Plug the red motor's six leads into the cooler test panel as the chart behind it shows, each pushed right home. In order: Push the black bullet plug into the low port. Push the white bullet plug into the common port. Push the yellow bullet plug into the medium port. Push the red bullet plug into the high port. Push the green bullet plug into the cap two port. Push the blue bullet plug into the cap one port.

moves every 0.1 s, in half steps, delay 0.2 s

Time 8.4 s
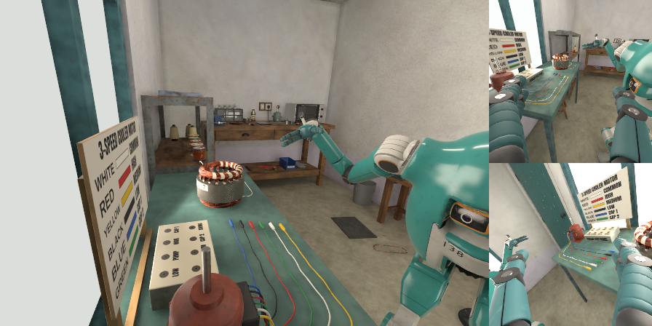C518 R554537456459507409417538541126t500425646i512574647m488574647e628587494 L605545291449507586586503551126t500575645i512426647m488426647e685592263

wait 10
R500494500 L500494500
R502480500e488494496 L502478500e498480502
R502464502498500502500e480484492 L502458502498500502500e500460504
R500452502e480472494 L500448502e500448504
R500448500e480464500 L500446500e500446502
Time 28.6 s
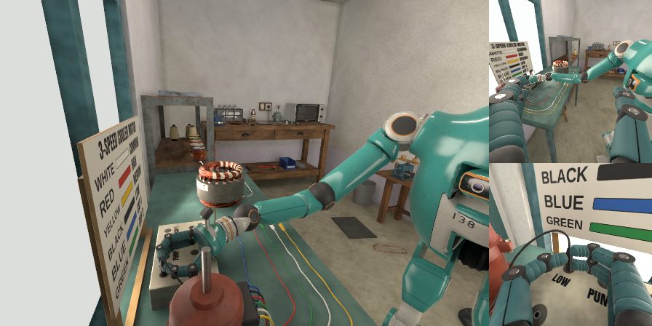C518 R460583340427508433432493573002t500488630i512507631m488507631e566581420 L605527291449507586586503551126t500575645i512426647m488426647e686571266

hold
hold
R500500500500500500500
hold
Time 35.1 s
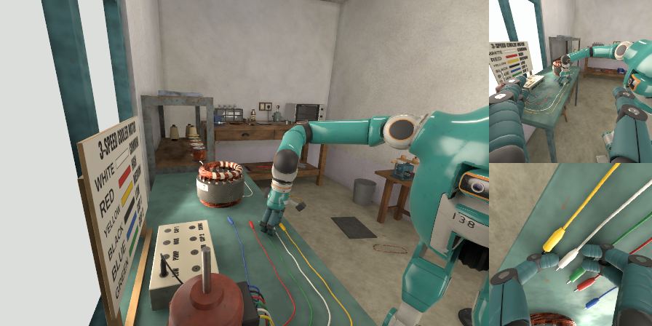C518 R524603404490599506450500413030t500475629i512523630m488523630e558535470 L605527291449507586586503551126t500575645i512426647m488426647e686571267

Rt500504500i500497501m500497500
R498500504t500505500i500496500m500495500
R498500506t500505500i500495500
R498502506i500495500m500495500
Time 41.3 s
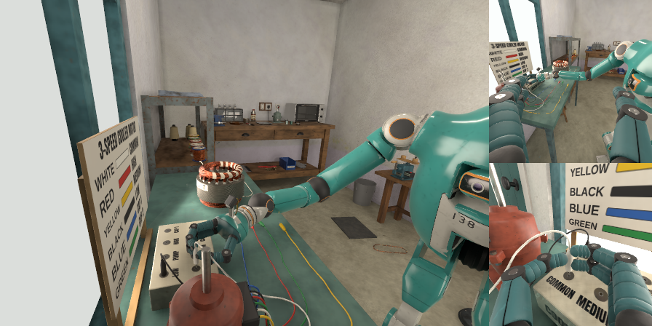C518 R476580344437509423423492563003t500488629i512508629m488508630e569583439 L605527291449507586586503551126t500575645i512426647m488426647e686571267

R500516500
R500518500
R500520502
R500520502
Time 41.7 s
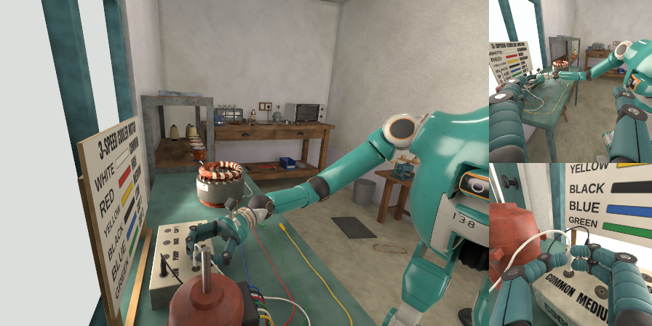C518 R475581344436509423423492563003t500488629i512508629m488508631e569583439 L605527291449507586586503551126t500575645i512426647m488426647e686571267

R500524500
R502528500
R502530502
R500534502
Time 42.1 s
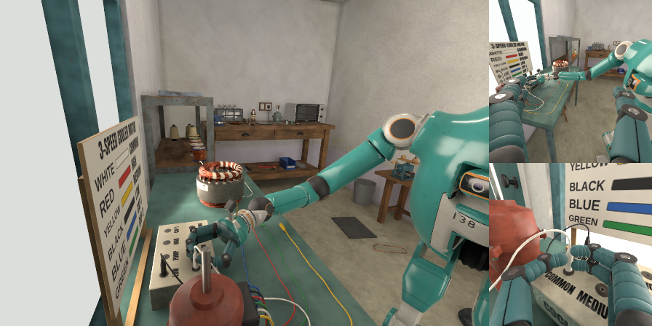C518 R475582344436508423423492563003t500488629i512508630m488508630e568582439 L605527291449507586586503551126t500575645i512426647m488426647e686571267

R500532502
R502536502504498496500
R502540502
R498502500502500498500
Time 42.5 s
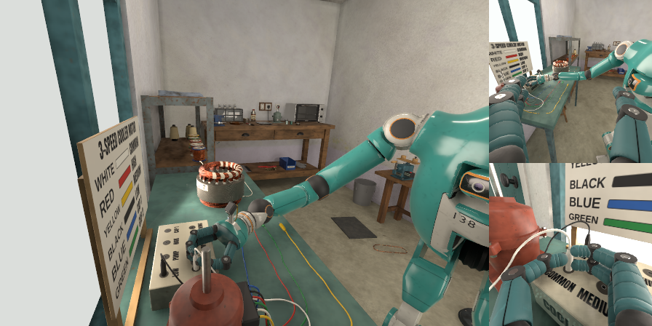C518 R475583344436507423423492563003t500488629i512508630m488508630e567581440 L606527291449507586586503551126t500575645i512426647m488426647e686571267

R500502500
hold
L500498500
hold
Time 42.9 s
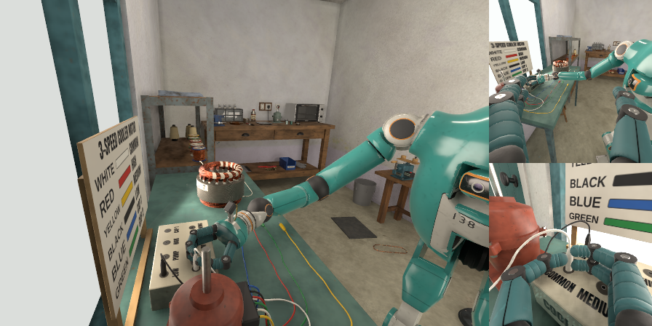C518 R475583344437509423423492563003t500488629i512508630m488508630e568582439 L605528291449507586586502551126t500575645i512426647m488426647e686571267

hold
R500506502502500500500
R502510502
hold
hold
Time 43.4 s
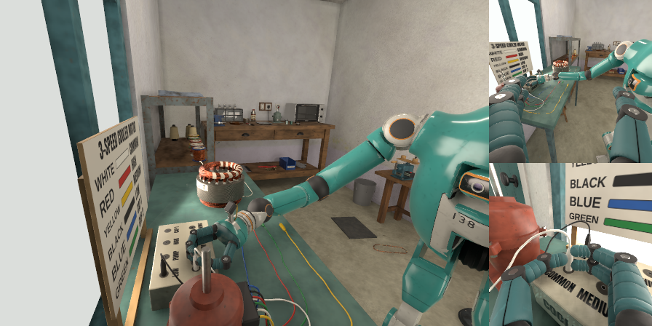C518 R475583344437509423423492563003t500488629i512508630m488508631e568582439 L605527291449507586586503551126t500575645i512426647m488426647e686571266

R500500500500500500500
hold
hold
hold
Rt500514491i500489494
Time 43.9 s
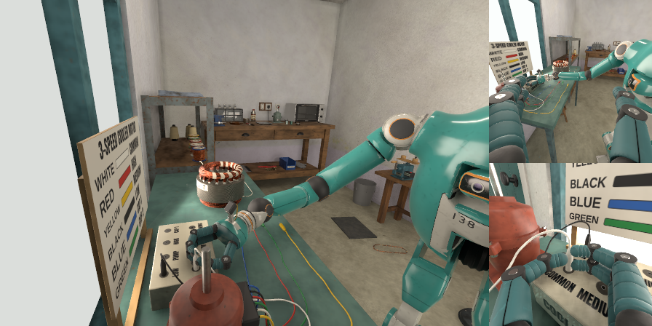C518 R475583344437509423423491563003t500488629i512508630m488508631e568582439 L605527291449507586586503551126t500575645i512426647m488426647e686571267

Rt500508495i500495497m500495496
Rt500499499i500504500m500504499
Rt500495501i500508501m500508500
Rt500495501i500508501m500508500
Rt500495501
Rt500498500i500502500
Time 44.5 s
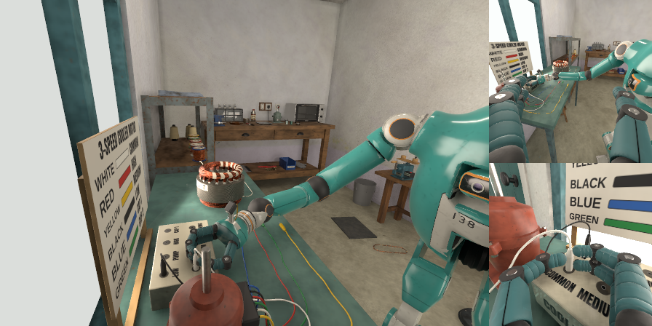C518 R475583344437509423423491563010t500485629i512513630m488512630e568582439 L605527291449507586586503551126t500575645i512426647m488426647e686571267

hold
R504500508502498500500t500501500
R519498528504496504500
R535492549512492508500
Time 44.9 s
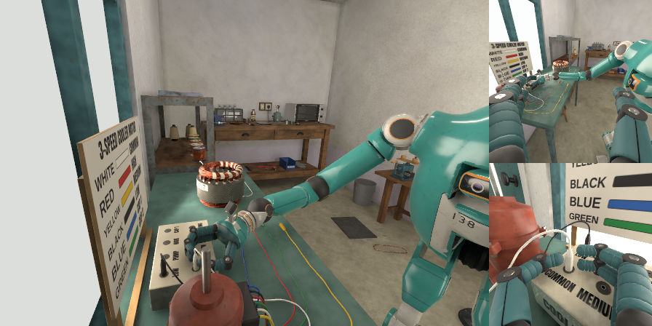C518 R476583345437509423422491562017t500482630i512516630m488516630e568582440 L605527291449507586586503551126t500575645i512426647m488426647e686571267

R549480567526484509500m500499500
R555474569540478507500
R555476563548476505500
R553482553550476505500
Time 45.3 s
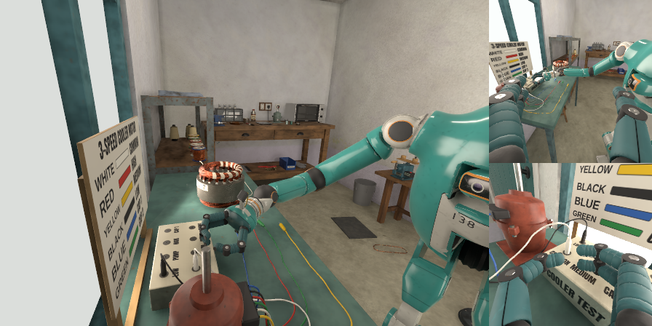C518 R484581356443517420418478553016t500483630i512516630m488516630e570579453 L605527291449507586586503551126t500575645i512426647m488426647e686571267

R551486547550478503500
R547490545552480503500
R545492543552482503500
R543492541552482501500
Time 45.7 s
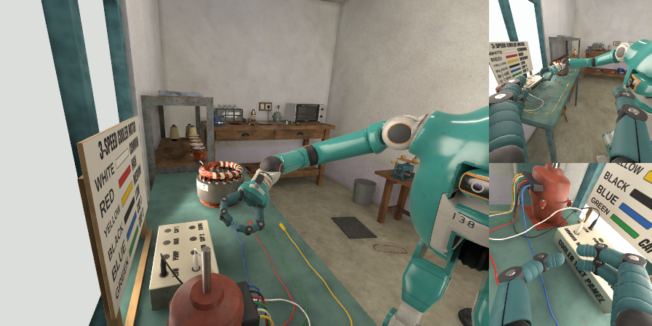C518 R496578368455545423413459527016t500483630i512516630m488516630e568559472 L605527291449507586586503551126t500575645i512426647m488426647e686571267

R543494539552484501500
R545498539552486501500e484406502
R547502539552486497500e486416496
R549504543554488495500
